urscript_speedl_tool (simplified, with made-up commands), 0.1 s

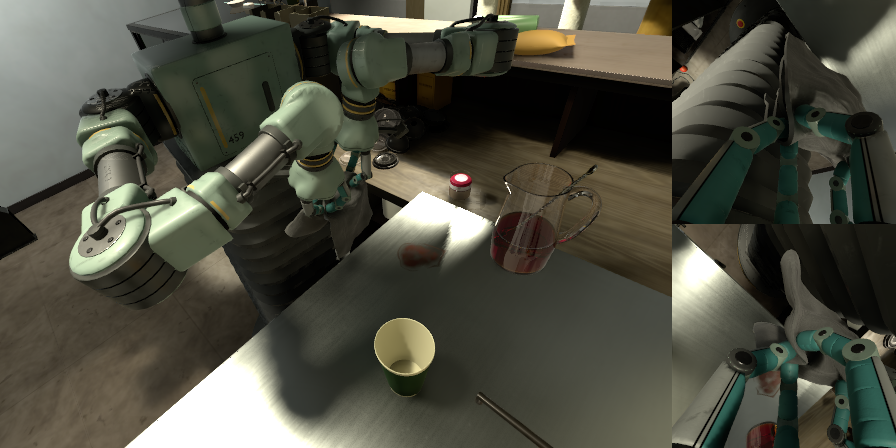R -97 425 504, -14 95 27, 48 -18 86, 15, tips 0 5 143, 16 12 144, -14 15 144. L -38 424 604, -24 97 7, 54 20 -82, 14, tips 0 20 144, -6 2 143, -19 -5 144. Camera 1519, -10 68 73, 99 15 0

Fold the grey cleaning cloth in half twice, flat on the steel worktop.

right: speedl(in_tool([0.141, -0.003, 0.066, -0.10, 0.29, 0.78]), a=5)
right: rq_move(227)
right: set_thumb([0.000, 0.000, 0.000])
right: set_index([0.000, 0.000, 0.000])
right: set_middle([0.000, 0.000, 0.000])
left: speedl(in_tool([-0.021, -0.061, 0.045, 0.44, -0.21, 0.78]), a=5)
left: rq_move(225)
left: set_thumb([0.000, 0.000, 0.000])
left: set_index([0.000, 0.000, 0.000])
left: set_middle([0.000, 0.000, 0.000])
